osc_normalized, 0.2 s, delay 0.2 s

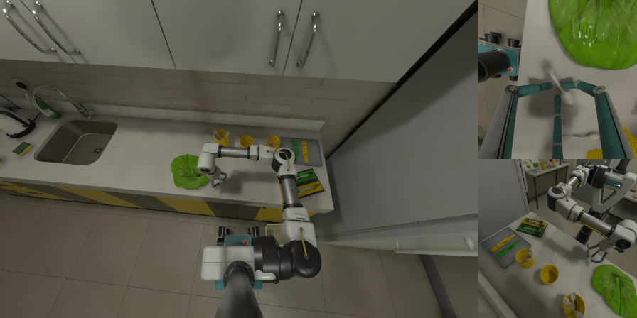R 433 119 52, 9 -10 -99, 94 -32 12, 24, tips 0 -18 200, 16 9 200, -16 9 200. Base. Camera 64 -3 1005, 48 0 -88, 0 -100 0

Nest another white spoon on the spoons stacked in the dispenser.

[-0.012, -0.006, -0.108, 0.000, 0.000, 0.000, 0.73, 0.000, 0.000, 0.000, 0.000, 0.000, 0.000, 0.000, 0.000, 0.000, 0.000, 0.000, 0.000]
